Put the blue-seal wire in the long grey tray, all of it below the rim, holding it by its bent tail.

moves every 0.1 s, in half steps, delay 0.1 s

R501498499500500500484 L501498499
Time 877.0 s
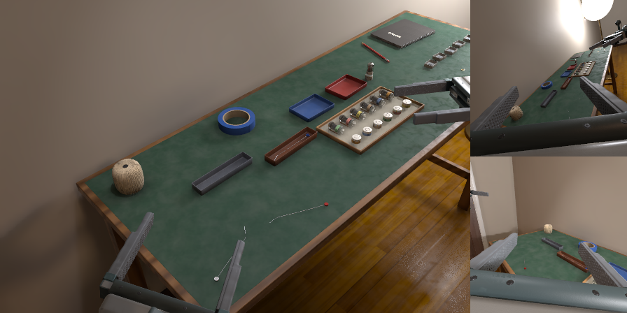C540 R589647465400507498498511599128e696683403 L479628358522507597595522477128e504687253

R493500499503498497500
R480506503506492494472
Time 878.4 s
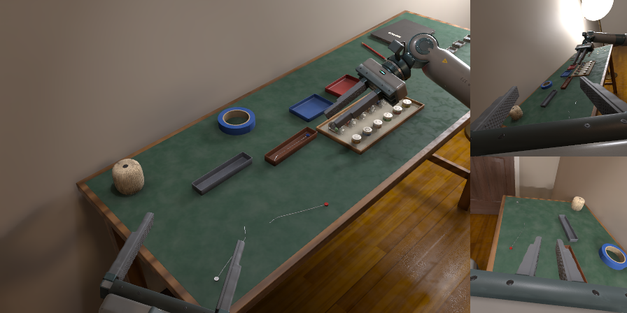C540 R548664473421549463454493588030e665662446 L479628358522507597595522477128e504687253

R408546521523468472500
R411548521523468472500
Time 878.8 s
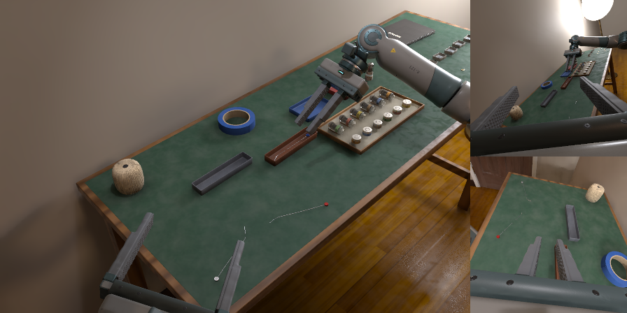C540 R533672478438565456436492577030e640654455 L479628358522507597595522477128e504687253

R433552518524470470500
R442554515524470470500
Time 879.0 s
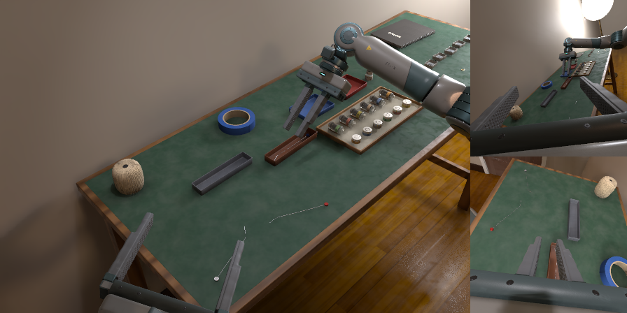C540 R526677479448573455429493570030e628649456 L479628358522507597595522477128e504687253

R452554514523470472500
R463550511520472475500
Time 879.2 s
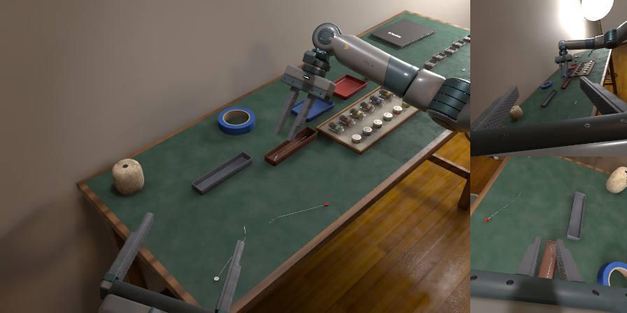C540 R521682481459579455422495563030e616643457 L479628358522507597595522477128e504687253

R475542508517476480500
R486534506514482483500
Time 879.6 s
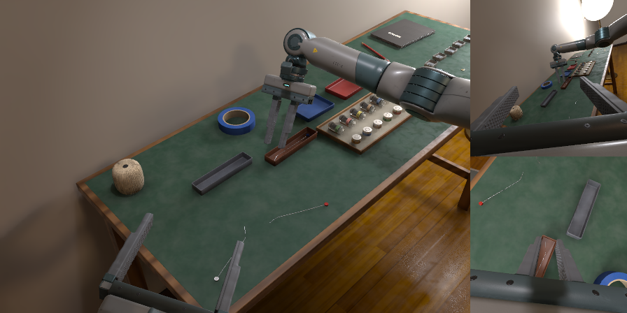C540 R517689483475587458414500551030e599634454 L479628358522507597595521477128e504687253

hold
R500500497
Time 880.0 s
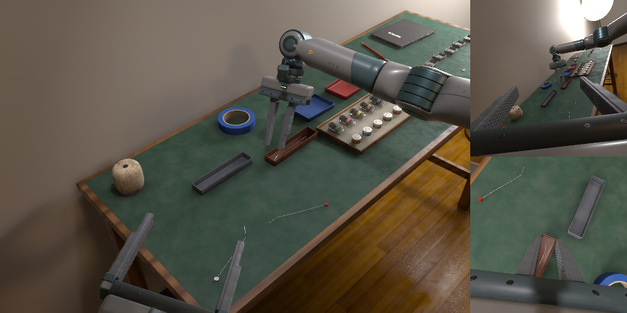C540 R517690483477588459413500550030e596633453 L479628358522507597595522477128e504687253

R503504494500502500477
R504510490500506500500
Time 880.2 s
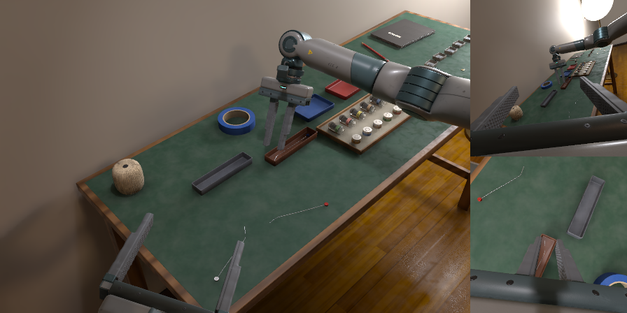C540 R516690483477588459413500550030e596633453 L479628358522507597595521477128e504687253

R507520490
R506526492499506501500
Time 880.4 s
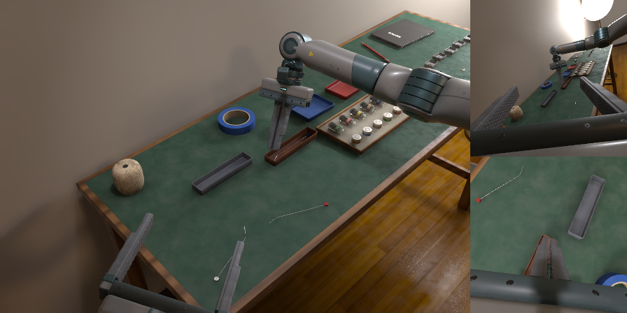C540 R517691482476589460414500551005e597634453 L479628358522507597595522477128e504687253

R504530496
R503532497
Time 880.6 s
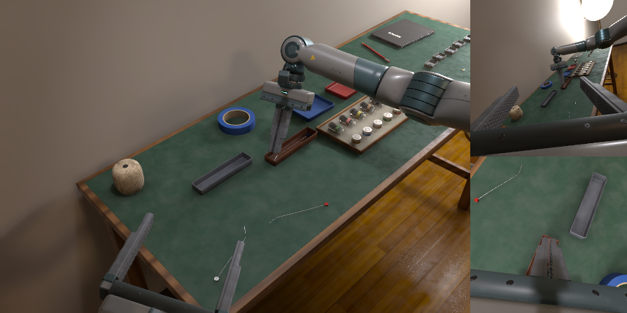C540 R517694482475588460415500552005e598636453 L479628358522507597595522477128e504687253

R503530497
R501524499
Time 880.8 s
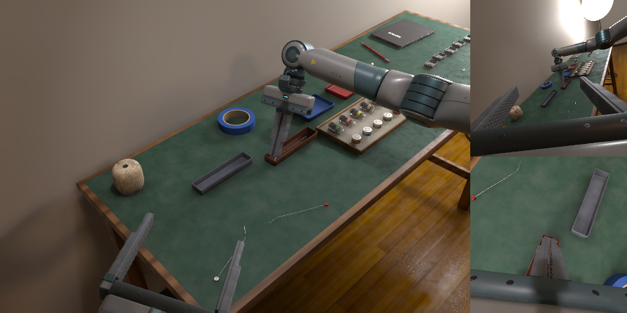C540 R517697482475588460415500553005e598638453 L479628358522507597595522477128e504687253

R501514499
hold
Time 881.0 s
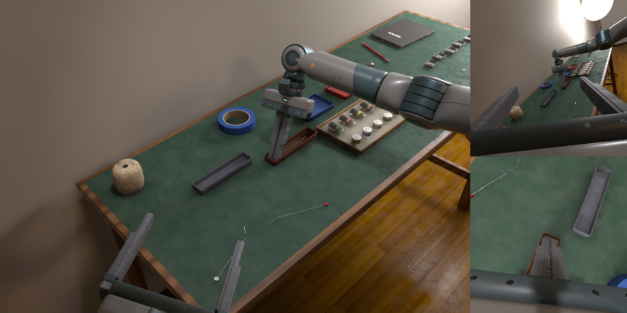C540 R517699482475588460415500553005e598638452 L479628358522507597595522477128e504687253

R503502497
hold
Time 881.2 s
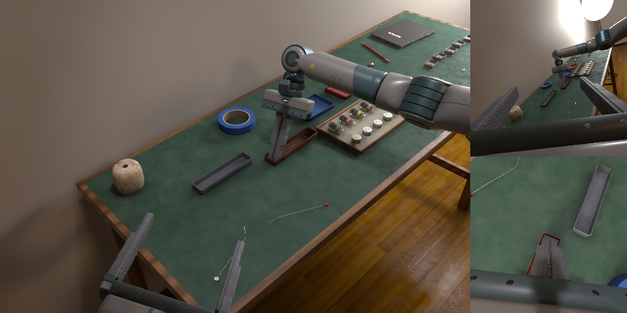C540 R517699482475588460415500553005e598638452 L479628358522507597595522477128e504687253

hold
R503502497501500499497
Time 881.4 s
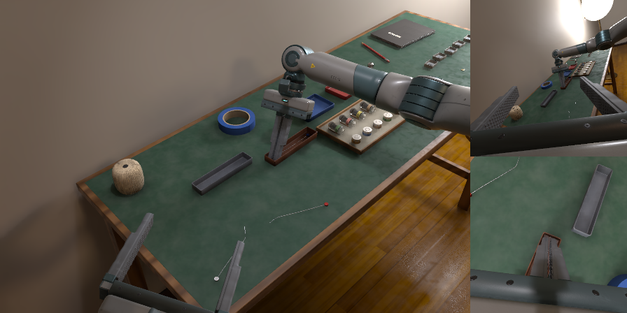C540 R517699482475588460415500553005e598638452 L479628358522507597595522477128e504687253

hold
hold
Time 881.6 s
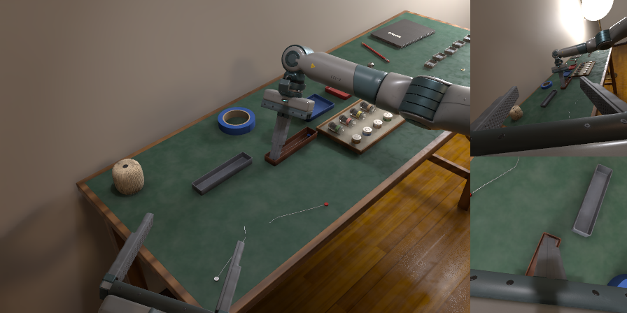C540 R517699482475588460415500553000e598638452 L479628358522507597595522477128e504687253

hold
R503498497
R503486497
R503470497
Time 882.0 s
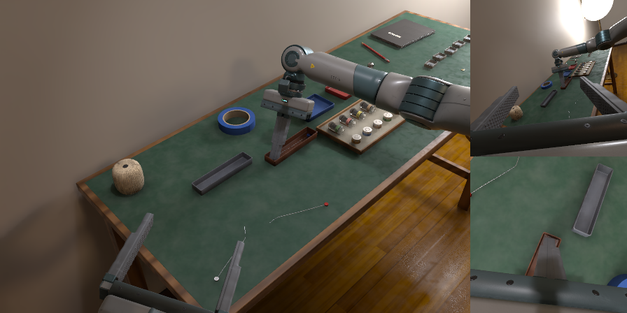C540 R517699482475588460415500553000e598638452 L479628358522507597595522477128e504687253

R503448497499500501500
R504430499
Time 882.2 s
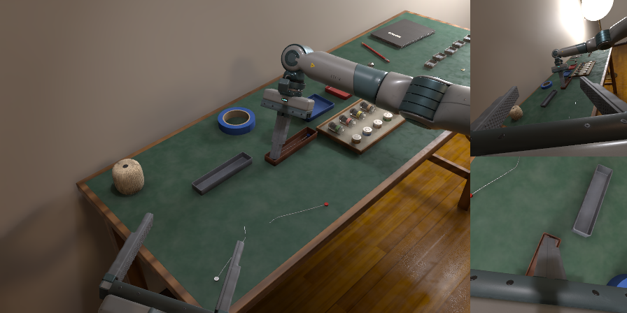C540 R517698482476588460415500553000e598638453 L479628358522507597595521477128e504687253

R507416499e500474511
R510406499e500472511
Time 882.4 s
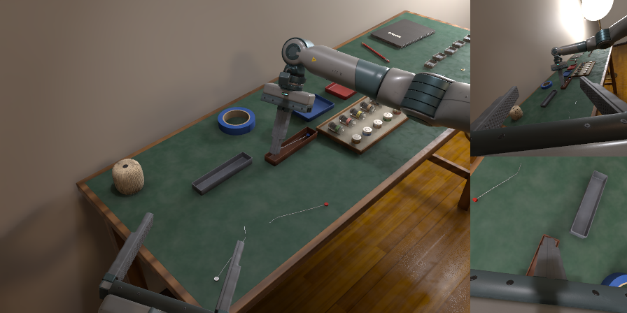C540 R517693482475588460415500553000e599636454 L479628358522507597595522477128e504687253

R508396497
R506388494501500501500
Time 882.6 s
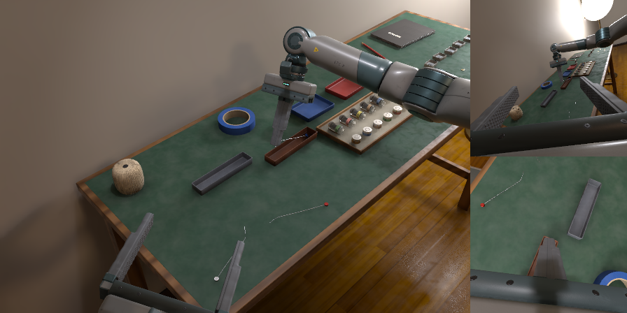C540 R518685482475588460415500553000e600635455 L479628358522507597595522477128e504687253

R490380484504502507500
R473382470507504510500e506462514
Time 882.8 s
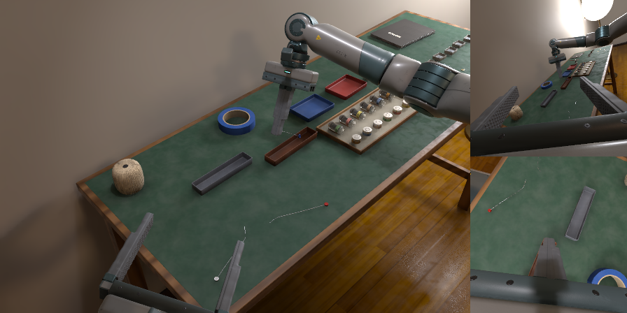C540 R518676482475588460415499553000e601632456 L479628358522507597595522477128e504687253

R442402450507504513500e493468504
R418434435508504514500e473486493
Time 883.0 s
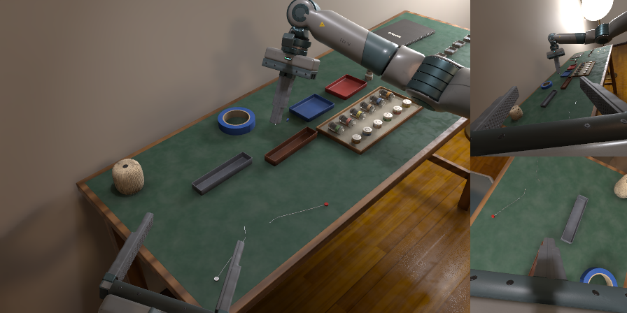C540 R516666480472588462416496554000e602629458 L479628358522507597595522477128e504687253

R400470422508504514500
R393496418507504513500
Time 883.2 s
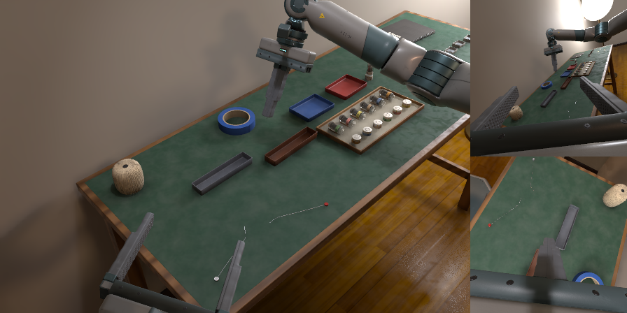C540 R510659475468588465417491555000e601627458 L480628358522507597595522477128e504687253

R397514422507504513500
R407520429506504511500
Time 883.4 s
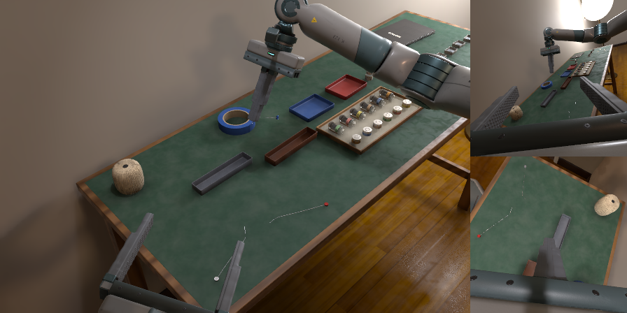C540 R501658468464588468418487555000e597628456 L479628358522507597595521477128e504687253

R424522440506504511500
R437522450504504510500
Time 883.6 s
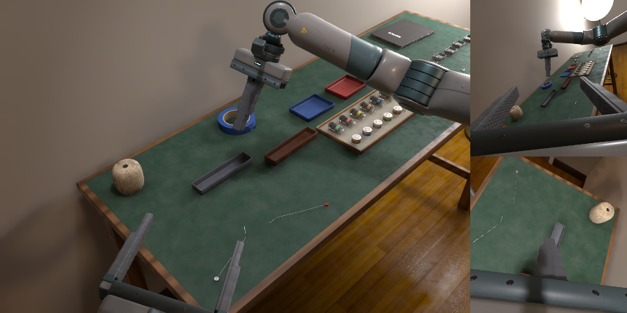C540 R492660462461587470419483556000e593630453 L479628358522507597595521477128e504687253

R453520462504504507500
R468516473503502506500
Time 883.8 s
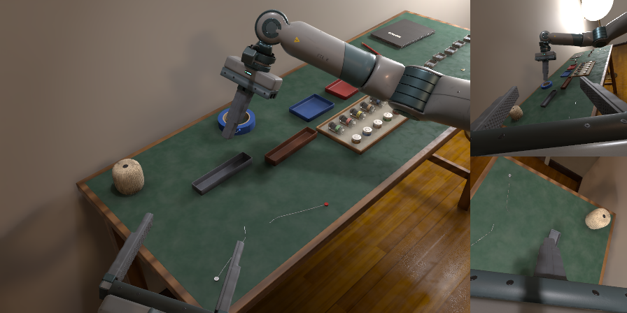C540 R486662458459587472420480557000e590632451 L479628358522507597595522477128e504687253

R485508484
R494502491
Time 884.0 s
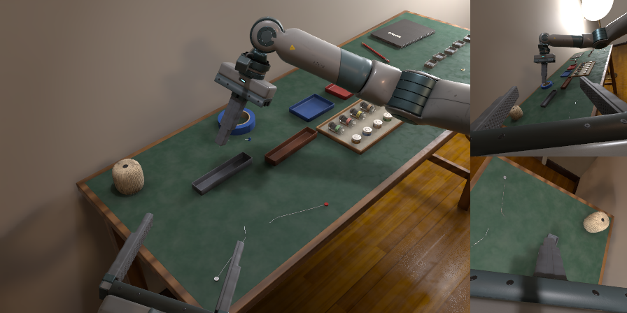C540 R483664455457586473421479557000e589633450 L479628358522507597595521477128e504687253

hold
hold
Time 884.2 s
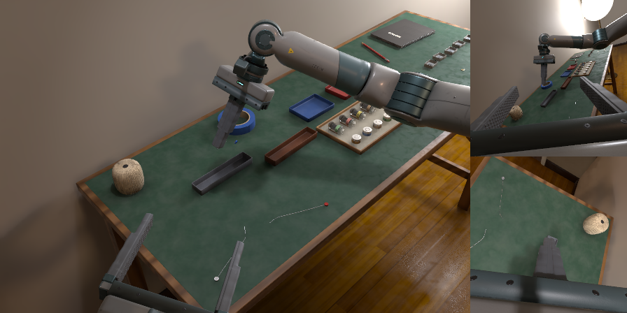C540 R482665454457586473421478557000e588634449 L479628358522507597595521477128e504687253

R503498500
hold
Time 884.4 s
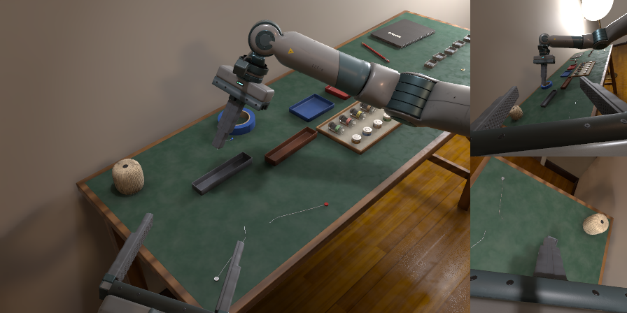C540 R482665454456586473421478557000e588634449 L479628358522507597595522477128e504687253

hold
hold
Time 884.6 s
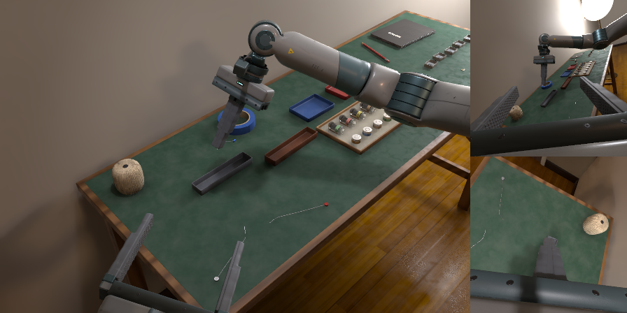C540 R482665454456586473421478557000e588634449 L479628358522507597595521477128e504687253

R506496500
hold
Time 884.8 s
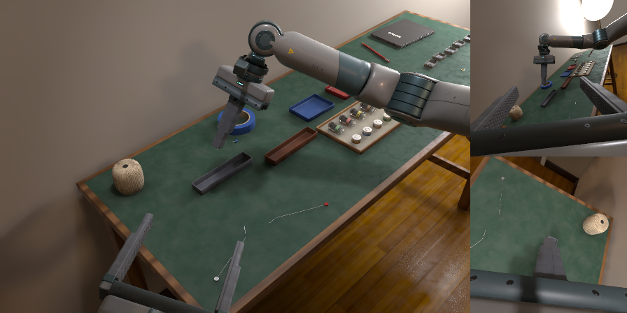C540 R482665454456586473421478557000e588634449 L479628358522507597595521477128e504687253

hold
hold
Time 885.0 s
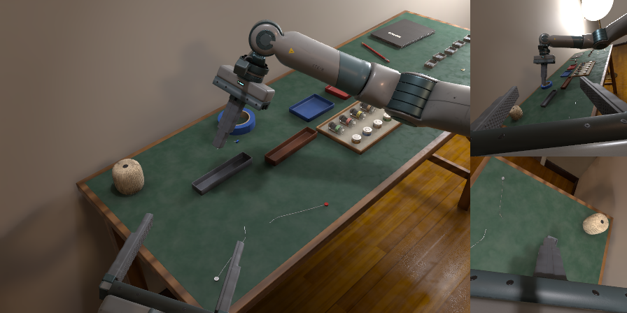C540 R482665454456586473421478557000e589634449 L479628358522507597595521477128e504687253

hold
hold
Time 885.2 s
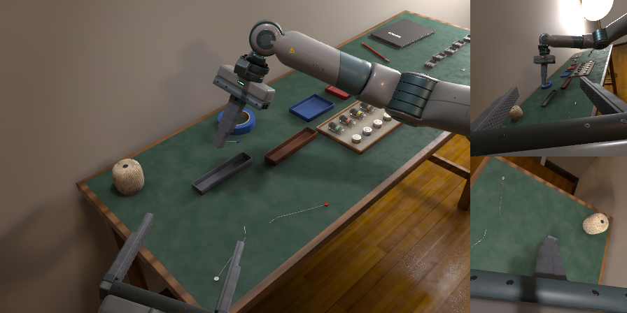C540 R482664454456586473421478557000e589634449 L479628358522507597595522477128e504687253

hold
hold
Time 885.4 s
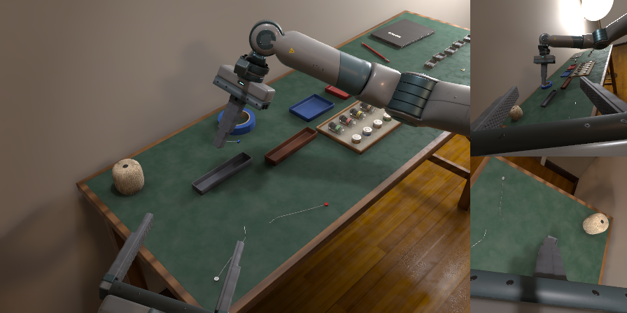C540 R482664454456586473421478557000e589634449 L479628358522507597595522477128e504687253

R500508497500504500500
R499520496500510500500
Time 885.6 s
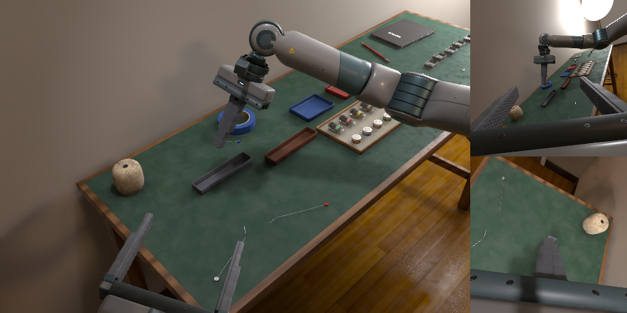C540 R482664454456586473421478557000e589634449 L479628358522507597595522477128e504687253

R497530494501512501500
R497532494501514501500
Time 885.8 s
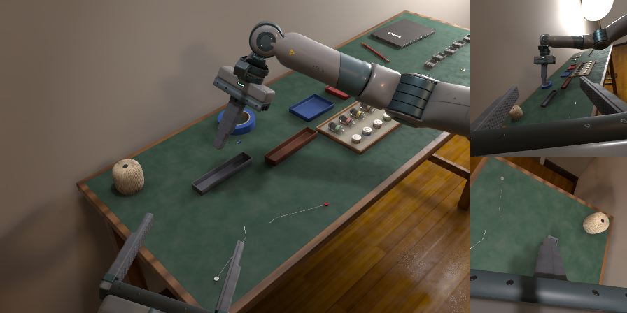C540 R482666454456586474422478559000e589635449 L479628358522507597595522477128e504687253

R497532494500514500500
R496534496500512500500e497528486
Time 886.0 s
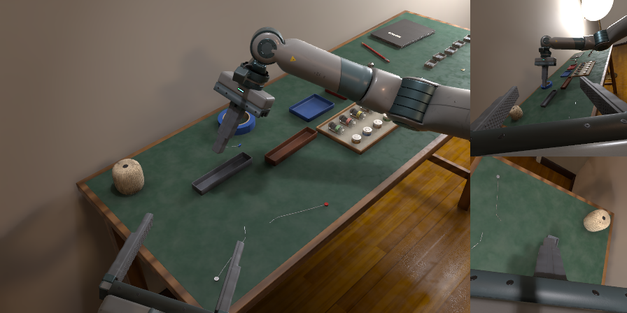C540 R482669454455586476425477562000e590637449 L479628358522507597595521477128e504687253

R499544496500508500500
R496554499
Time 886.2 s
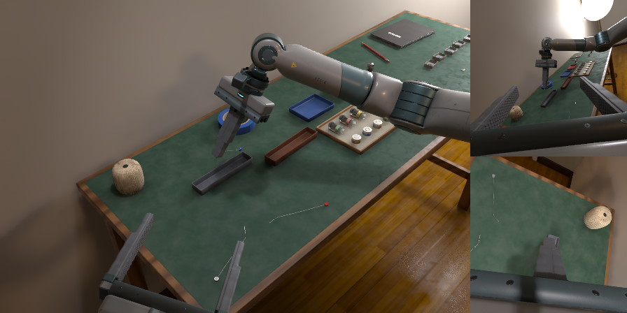C540 R481672453454586478427478565000e591639448 L479628358522507597595522477128e504687253

R477556511
R456552524
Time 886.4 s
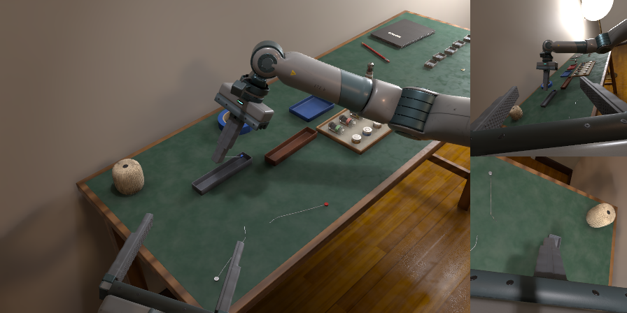C540 R481676453454586479428477566000e591642447 L479628358522507597595522477128e504687253

R448548527
R453548518503502500500
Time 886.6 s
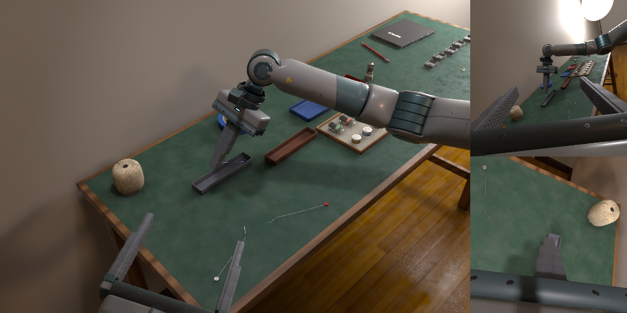C540 R478681455454586478428478566000e588642445 L479628358522507597595522477128e504687253

R467550510503502500500
R480548503
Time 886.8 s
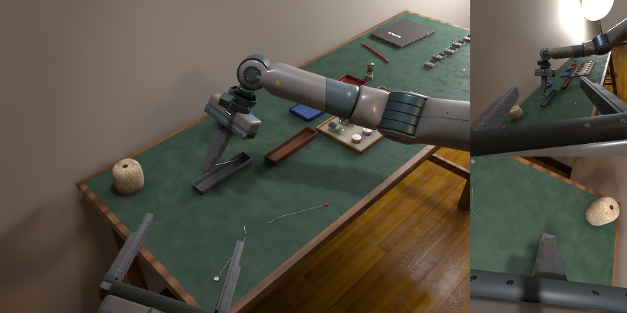C540 R473685457454586478428478566000e583641443 L479628358522507597595521477128e504687253

R490548501
R496548499
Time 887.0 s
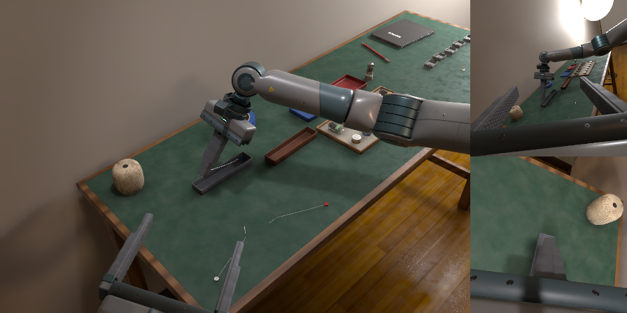C540 R470690457454586479428478566000e581641441 L479628358522507597595521477128e504687253

R499540499
R501530499
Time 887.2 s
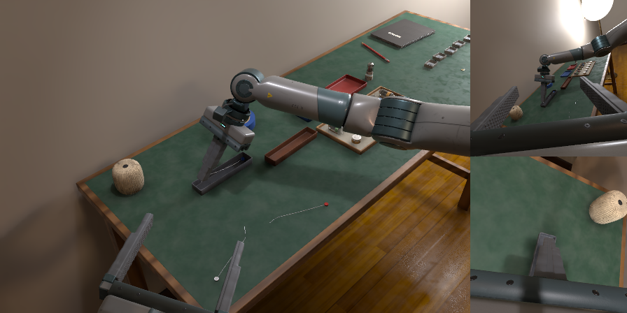C540 R470694457454586479428477566000e580642440 L479628358522507597595522477128e504687253

hold
hold
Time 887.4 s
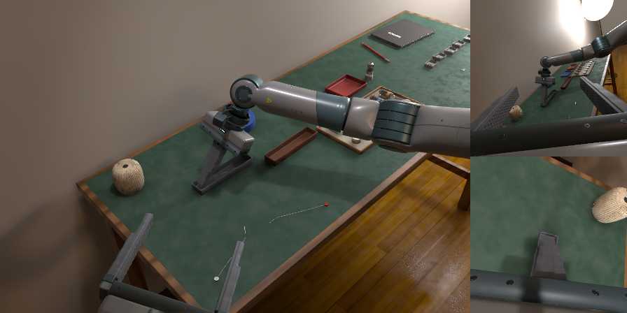C540 R470697457454586479428477566000e580643439 L479628358522507597595521477128e504687253

hold
hold
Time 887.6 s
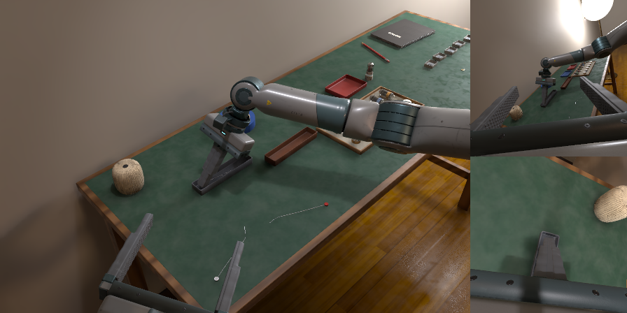C540 R470698457454586479428477566000e580644439 L479628358522507597595521477128e504687253

hold
R501498499500500500507
